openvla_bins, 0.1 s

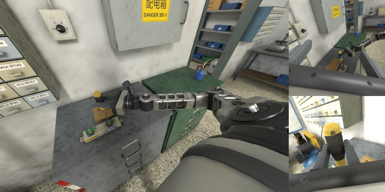R -199 24 435, -99 -2 10, 9 -64 76, 33. L -379 -6 -13, 50 -50 70, 79 60 -14, 110. Base. Head -37 40. Camera 499, 0 -77 -64

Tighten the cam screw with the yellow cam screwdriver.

128 127 127 128 123 123 53 128 128 128 128 128 128 255 128 128 128 128 128
